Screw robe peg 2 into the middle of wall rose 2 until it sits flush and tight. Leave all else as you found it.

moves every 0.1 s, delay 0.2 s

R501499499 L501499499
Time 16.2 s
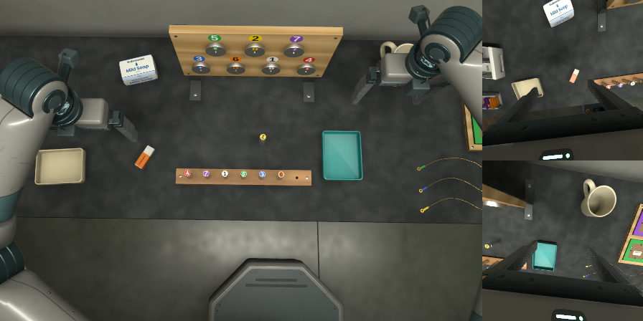C578 R582694327500600500600500499129e634661269 L424690303500600500600500499128e389658234

hold
R501498499
R501496499e498497501 Le501499502
R501494498e498496501
R501491498e498492501
R501490498e498492501 Le500495500
R501488499e498489501 L501499499e500493500
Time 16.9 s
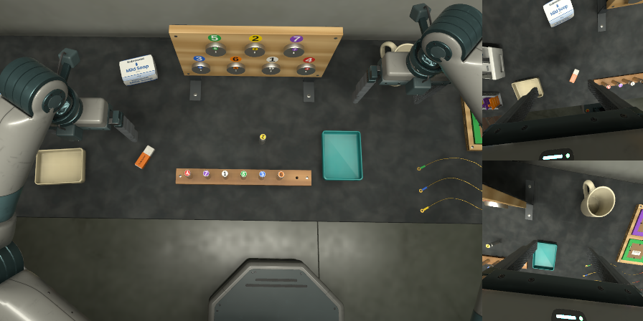C578 R582693326500600500600500499129e634660269 L424690303500600500600500499128e388658234

R501486499e498487501 Le499492499
R501485499e498485501 Le499492499
R501483499e499483500 Le499491499
R501481499e498482501 Le499490499
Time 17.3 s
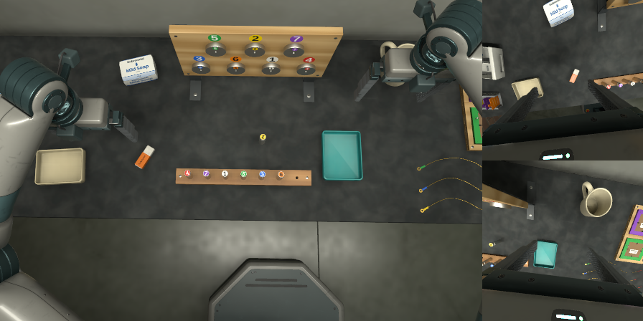C578 R582688327500600500600500499129e634655269 L424690303500600500600500499128e388655233

R501479499e498480501 Le499489498
R501477499e497480501 Le499488499
R500477498e498479501 Le499488498
R501475498e498477501 Le499487498
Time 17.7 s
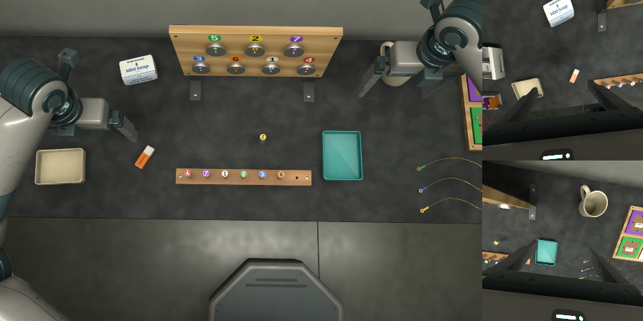C578 R582682327500600500600500499129e634649269 L424690303500600500600500499128e387651232

R501473499e498474501 L501499499e499485498
R501473499e498474501 Le498485498
R501473499e498474501 Le499484498
R501472498e498473501 Le499483498
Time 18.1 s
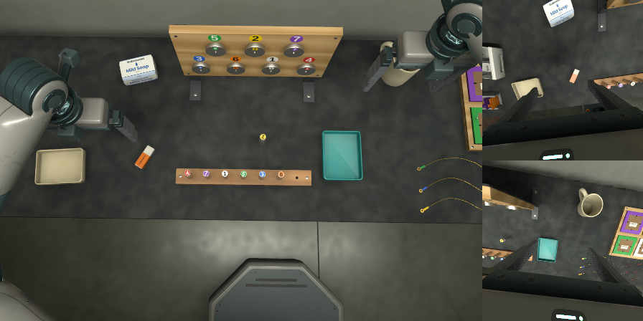C578 R582672327500600500600500499129e634640269 L424690303500600500600500499128e386646231

R501470499e498471501 Le499482499
R501470498e498472501 Le500483499
R501469499e497472501 Le500484499
R501469499e497471501 Le500483499
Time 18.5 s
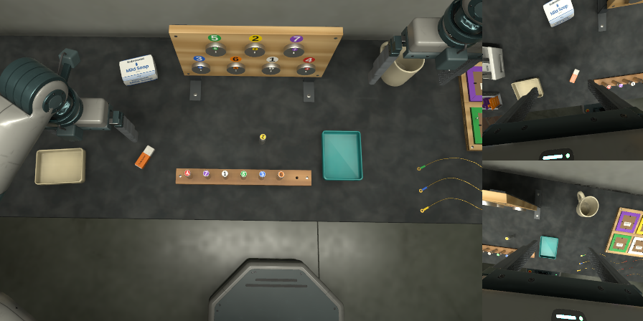C578 R582664327500600500600500499129e634631269 L424690303500600500600500499128e385640229

R501469499e497471501 Le501484500
R501469498e497471501 Le501484500
R501469498e497472501 Le501484500
R501471498e497473501 Le501484500
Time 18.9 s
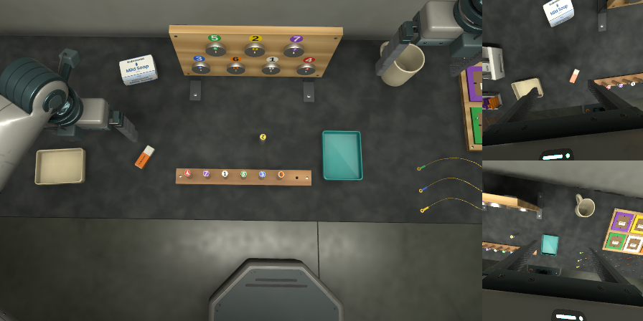C578 R582654327500600500600500499129e634621269 L424690303500600500600500499128e385635229

R501474499e498475501 Le501485501
R501477499e498477501 Le502486501
R501475499e498476501 Le502485501
R501474499e498475501 Le502483501
